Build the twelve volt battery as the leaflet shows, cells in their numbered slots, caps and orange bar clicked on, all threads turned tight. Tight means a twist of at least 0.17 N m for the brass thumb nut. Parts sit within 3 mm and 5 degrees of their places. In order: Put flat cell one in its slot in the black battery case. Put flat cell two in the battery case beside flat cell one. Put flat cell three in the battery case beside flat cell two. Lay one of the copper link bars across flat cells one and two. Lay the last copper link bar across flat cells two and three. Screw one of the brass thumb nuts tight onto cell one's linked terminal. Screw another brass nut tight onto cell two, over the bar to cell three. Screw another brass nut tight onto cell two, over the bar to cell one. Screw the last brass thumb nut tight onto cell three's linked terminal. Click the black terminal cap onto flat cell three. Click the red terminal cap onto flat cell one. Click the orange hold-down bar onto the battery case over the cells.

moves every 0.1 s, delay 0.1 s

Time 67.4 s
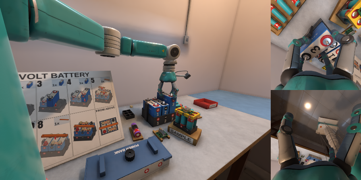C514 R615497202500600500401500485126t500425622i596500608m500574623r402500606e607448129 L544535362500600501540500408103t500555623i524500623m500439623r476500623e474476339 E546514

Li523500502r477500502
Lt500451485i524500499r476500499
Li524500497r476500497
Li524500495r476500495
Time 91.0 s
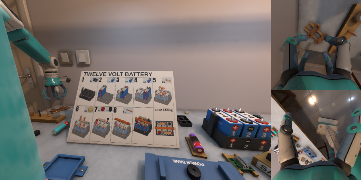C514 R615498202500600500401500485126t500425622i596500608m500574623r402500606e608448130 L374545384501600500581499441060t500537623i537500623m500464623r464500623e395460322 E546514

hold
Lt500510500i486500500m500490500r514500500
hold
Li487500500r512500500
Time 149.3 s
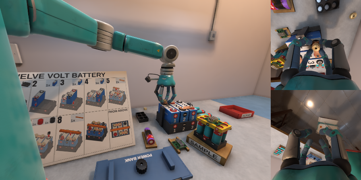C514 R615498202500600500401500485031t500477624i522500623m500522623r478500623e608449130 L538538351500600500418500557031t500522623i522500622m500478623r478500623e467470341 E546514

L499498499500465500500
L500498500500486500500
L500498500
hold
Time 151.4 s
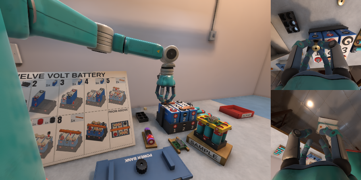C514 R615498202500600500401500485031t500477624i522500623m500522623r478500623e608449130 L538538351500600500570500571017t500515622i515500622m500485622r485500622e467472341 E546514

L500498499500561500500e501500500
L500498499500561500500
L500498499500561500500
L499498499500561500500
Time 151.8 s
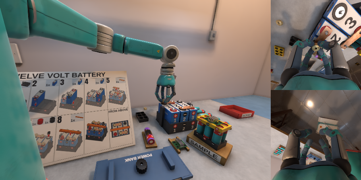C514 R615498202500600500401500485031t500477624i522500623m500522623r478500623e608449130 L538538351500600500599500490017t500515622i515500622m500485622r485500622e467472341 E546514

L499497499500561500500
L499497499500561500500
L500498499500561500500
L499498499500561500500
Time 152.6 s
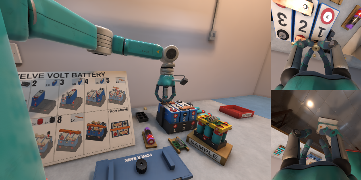C514 R615498202500600500401500485031t500477624i522500623m500522623r478500623e608449130 L538538351500600500468500405017t500515622i515500622m500485622r485500622e466474341 E546514

L500497499500561500500
L500497499500557500500
L500497499500536500500
L499497499500514500500
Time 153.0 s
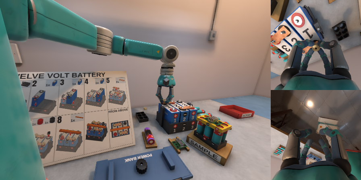C514 R615498202500600500401500485031t500477624i522500623m500522623r478500623e608449130 L538538351500600500411500455017t500515622i515500622m500485622r485500622e466474341 E546514

hold
hold
hold
hold
hold
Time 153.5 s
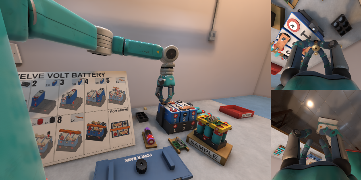C514 R615498202500600500401500485031t500477624i522500623m500522623r478500623e608449130 L537538351500600500403500475017t500515622i515500622m500485622r485500622e466475341 E546514

L500496499i489501495r511501495
Li489501495r511501495
Li489501495r511501495
L499496499i489501494r511501494
Li489501494r511501494
L499496499501498500500t500496498i494501497m500506497r506501497
L499496499501495500500t500501500i500500501m500501500r500500501
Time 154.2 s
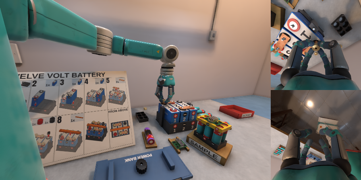C514 R615498202500600500401500485031t500477624i522500623m500522623r478500623e608449130 L538538351500600499403500475017t500515622i515500622m500485622r485500622e466474341 E546514

L500496499500492500500t500502500i501500500m500499500r499500500
L500496499500487500500t500502500i503500500m500497500r498500500
L499498499500479500500t500503499i503500499m500496499r497500499
L499499500500468500500t500502500m500497500
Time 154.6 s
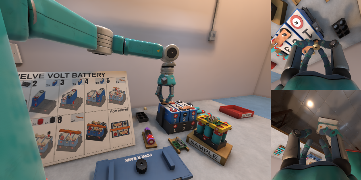C514 R615498202500600500401500485031t500477624i522500623m500522623r478500623e608449130 L538537351500600500408500460022t500518622i517500623m500483622r482500623e466474342 E546514

L499499500500457500500i502500500
L499499499500448500500t500501501i503500501m500498501r498500501
L499499499500442499500t500502501m500498501
L499499499500440499500m500498501r498500501e499495500
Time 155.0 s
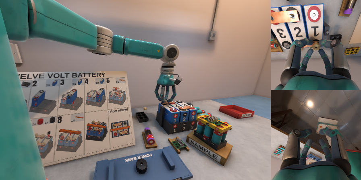C514 R615498202500600500401500485031t500477624i522500623m500522623r478500623e608449130 L538537351500600500453500412027t500520623i520500623m500480623r480500623e466474342 E546514

L499499500500439500500i502500500m500498500
L500498500500439500500
L499499499500440500500
L499499499500439499500
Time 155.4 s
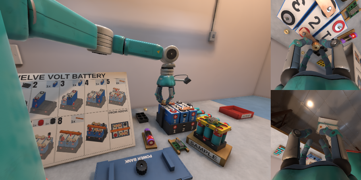C514 R615499202500600500401500485031t500477624i522500623m500522623r478500623e608449130 L538539351500600500540500408030t500522623i522500623m500478623r478500623e466474341 E546514

L499499499500439499500
L499498500500439500500
L500498500500439500500
L500499499500439500500
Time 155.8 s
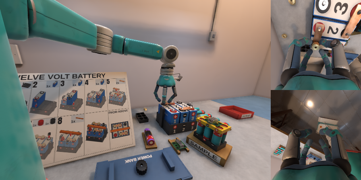C514 R615499202500600500401500485031t500477624i522500623m500522623r478500623e608449130 L538538351500600500596500473031t500522623i522500623m500478623r478500623e466473342 E546514

L499499499500439500500e501495500
L499498499500440500500
L500497500500440499500
L500498500500439499500
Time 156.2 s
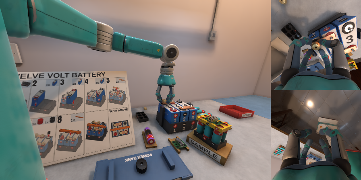C514 R615498202500600500401500485031t500477624i522500623m500522623r478500623e608449130 L538537351500600500581500558031t500522623i522500623m500478623r478500623e466471341 E546514

L499499500500439500500
L499499499500439500500
L500498499500440500500
L500498499500440500500
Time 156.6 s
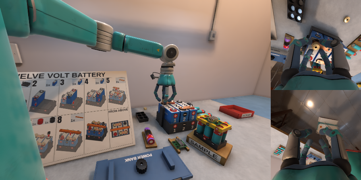C514 R615498202500600500401500485031t500477624i522500623m500522623r478500623e608449130 L537538351500600500505500600031t500522623i522500623m500478623r478500623e466470341 E546514

L500499499500439500500
L499499499500439500500e500495499
L499499500500439500500
L499498500500439500500
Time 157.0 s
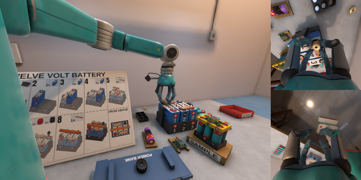C514 R615498202500600500401500485031t500477624i522500623m500522623r478500623e608449130 L538537351500600500433500574031t500522623i522500623m500478623r478500623e467469341 E546514

L500498499500453499500
L499499499500477499500
L499499500
hold
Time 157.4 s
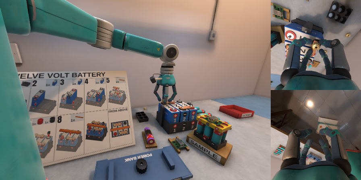C514 R615498202500600500401500485031t500477624i522500623m500522623r478500623e608449130 L538537351500600500402500519031t500522623i522500623m500478623r478500623e467468341 E546514

hold
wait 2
L500500499
hold
hold
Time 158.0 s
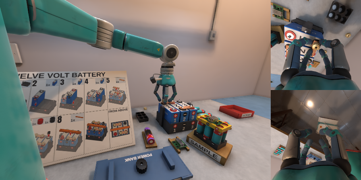C514 R615498202500600500401500485031t500477624i522500623m500522623r478500623e608449130 L538538351500600500402500519031t500522623i522500623m500478623r478500623e467468341 E546514

hold
L499499500500502500500t500495500i496500500m500504500r505500500
L499499500500506500500
L499499499500511500500t500495500i495500500m500504500r506500500
L499499499500517500500t500496500i495500500m500505500r505500500
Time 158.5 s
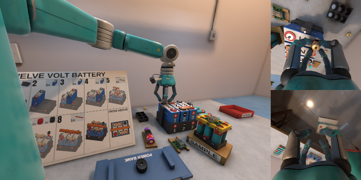C514 R615498202500600500401500485031t500477624i522500623m500522623r478500623e608449130 L538538351500600500403500522025t500518623i520500623m500480623r481500623e467468341 E546514

L500499500500527500500t500499500i495500500m500505500
L500498500500537500500t500497499i498500499m500502499r504500498
L500498499500547500500t500494497i493500496m500507496r509500495
L500498499500556500500t500490495i488500494m500511494r514500493
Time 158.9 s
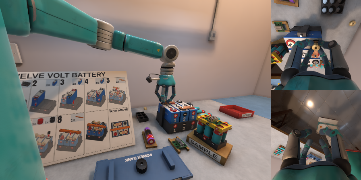C514 R615498202500600500401500485031t500477624i522500623m500522623r478500623e608449130 L538538351500600500418500557020t500517624i517500623m500484623r484500624e467469341 E546514

L500498499501560500500t500490495i488500494m500511494r514500493
L500498499501561500500i488500494
L500497499500561500500
L500497499500561500500e500499500
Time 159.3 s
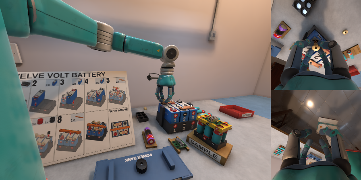C514 R615497202500600500401500485031t500477624i522500623m500522623r478500623e608449130 L538538351500600500489500599017t500515623i516500622m500485622r485500623e467471341 E546514

L499497499500561500500
L499497499500561500500
L500498499500560500500
L500497499500560500500
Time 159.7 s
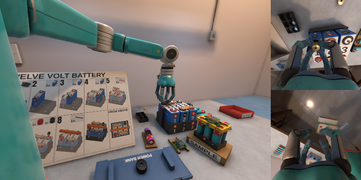C514 R615498202500600500401500485031t500477624i522500623m500522623r478500623e608449130 L538539351500600500562500578017t500515623i516500622m500485622r485500623e467472341 E546514

L499497499500560500500
L499497499500561500500
L499497500500561500500
L500497500500561500500
